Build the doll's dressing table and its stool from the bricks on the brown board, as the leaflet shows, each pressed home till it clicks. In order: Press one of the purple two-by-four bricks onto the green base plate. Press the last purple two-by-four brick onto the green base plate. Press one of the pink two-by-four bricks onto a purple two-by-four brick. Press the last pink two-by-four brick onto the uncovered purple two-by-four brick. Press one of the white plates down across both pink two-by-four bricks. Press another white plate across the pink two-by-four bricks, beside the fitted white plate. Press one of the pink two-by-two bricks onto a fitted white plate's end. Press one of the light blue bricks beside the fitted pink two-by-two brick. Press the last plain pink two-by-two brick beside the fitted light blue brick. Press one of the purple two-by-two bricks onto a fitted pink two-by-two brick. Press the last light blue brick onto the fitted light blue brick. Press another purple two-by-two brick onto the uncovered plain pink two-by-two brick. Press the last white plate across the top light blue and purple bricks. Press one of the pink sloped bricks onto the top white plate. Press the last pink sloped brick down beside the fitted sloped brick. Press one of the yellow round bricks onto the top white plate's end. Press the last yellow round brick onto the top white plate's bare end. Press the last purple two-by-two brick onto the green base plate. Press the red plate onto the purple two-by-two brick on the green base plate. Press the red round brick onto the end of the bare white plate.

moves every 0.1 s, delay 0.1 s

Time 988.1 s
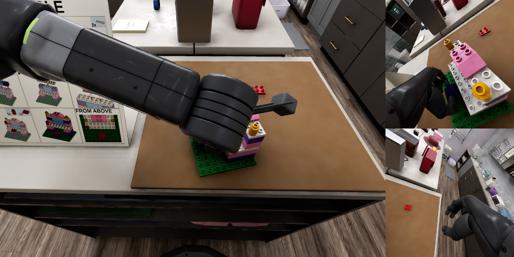C553 R576523330500600500537500593027t515525625i524567625m506568626r490540566l478539559e618508257 L507593314502600499523498403016t517475607i518433608m506454563r490457556l478458551e437527306 E502542

L499509498
L499511499
L499509499500500501500
hold
hold
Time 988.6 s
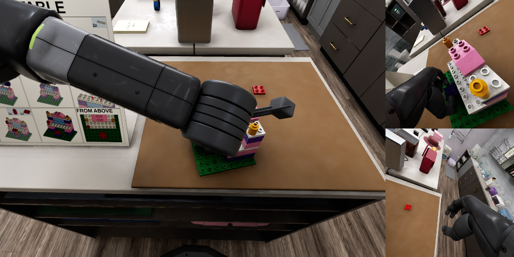C553 R576523330500600500537500593027t515525625i524567625m506568626r490540566l478539559e618509258 L507594315502600500523499403016t517475606i517432607m506454563r490457556l478458551e437529307 E502542

L499504499t501487496i502513495
L499501499500500500500t501496499i501505499
L499499499t500501500i500500501
L499495499t500502500i500499500
L500483499t500502500i500497500e499488496
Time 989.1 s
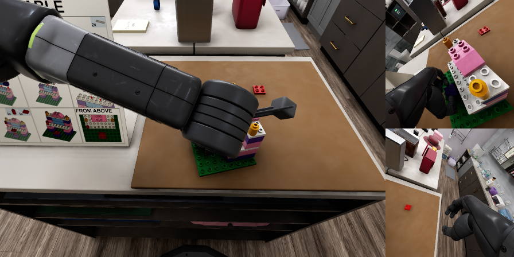C553 R576523330500600500537500593027t515525625i524567625m506568626r490540566l478539559e618509257 L507594314502600500524499403017t517475606i517433608m506454563r490457556l478458551e437528306 E502542

L501467500500501500500t499503500i499496500m500500501r500501501l500500501e496480492
L505451505500506500500t500502500m500501505r500503503l500501504e492475489
L509444511500513500500m500501506r500502506l500501503
L517446519500523500500i500499500m500500506r500500505l501502505
L523454525500530500500m500500506r500500503l500500503
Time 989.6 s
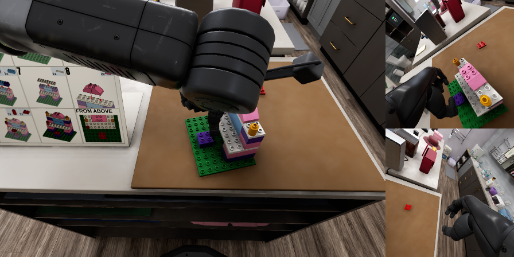C553 R576523330500600500537500593027t515525625i524567625m506568626r490540566l478539559e618509258 L510576317501600500513499401021t516478606i517429608m506455568r490459560l478459554e435520302 E502542

L527463530500535500500m500501505r500500502l500500503
L528470531501536500500m500501504r500500502l500500502
L528476531501536500500r500500502e503512506
L528481531501537500500r500500502e509513507
L528488531501537499500r500500502l501500501
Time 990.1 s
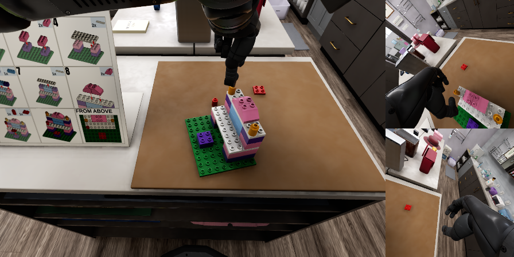C553 R576523330500600500537500593027t515525625i524567625m506568626r490540566l478539559e618508257 L523560332500600499458499409021t517478606i517428608m506456574r490459564l478460558e433521303 E502542

L528496531501537499500
L529505531500536499500r500501501
L529512531500536500500l500501501
L529518531501536500500
L527521529501536500500e550522502
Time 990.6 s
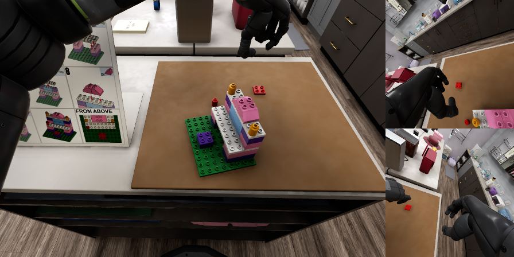C553 R576523330500600500537500593027t515525625i524567625m506568626r490540566l478539559e618509257 L537561347499600498414499449021t517478606i517428608m506456574r490460566l479461559e444532308 E502542

L522522524501530499500e546513497
L517522519501523499500e544508494
L513522516502518499500e544508492
L511527514501516499500
L509537511501514500500
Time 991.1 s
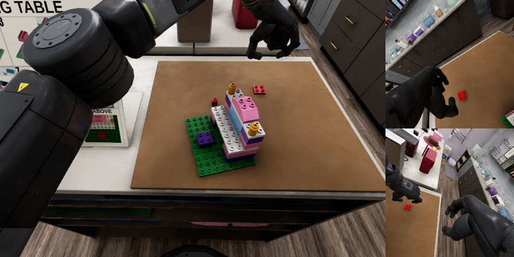C553 R576523330500600500537500593027t515525625i524567625m506568626r490540566l478539559e618508257 L547572358500600499401500490021t517478606i517428608m506456574r490460566l479461560e466539307 E502542

L506546507501510500500
L503541503501505500500
L499529501
L498513499
hold
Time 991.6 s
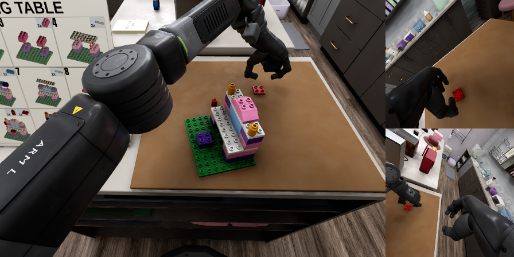C553 R576523330500600500537500593027t515525625i524567625m506568626r490540566l478539559e618508257 L549589361500600500400500502021t517478606i517428608m506456574r490460566l479461560e479548303 E502542

hold
hold
L498504498
L497510498501499500500
L497519498
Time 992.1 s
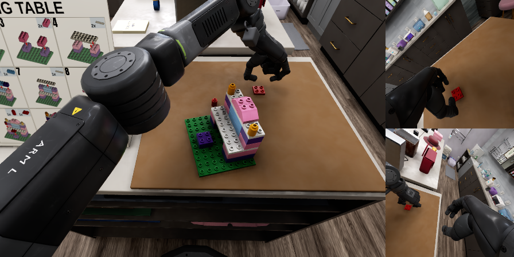C553 R576523330500600500537500593027t515525625i524567625m506568626r490540566l478539559e618508257 L549591361500600500400500502021t517478606i517428608m506456574r490460566l479461560e478549304 E502542

L498523498
L499518498t500497499i500503499l500500499
L499509498t500498500i500501500l501500500
Lt500497499i500503499l500500499
Lt500500501i500500501l500500501
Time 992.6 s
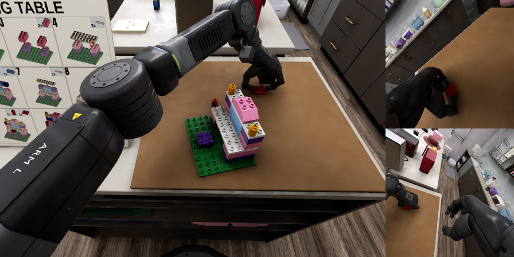C553 R576523330500600500537500593027t515525625i524567625m506568626r490540566l478539559e618508257 L549599361500600501400500501018t517476606i517430607m506456574r490460566l479461559e475555305 E502542

hold
Lt501497501i501504501
Lt501496500i501505500
L499499498t501495500i501506500
Lt500499499i500502499
Lt500495498i501506497m500500498r500499498l501500498
Lt501490496i502510495m500500497r500500497l501500497
Lt501489496i502511495m500500497
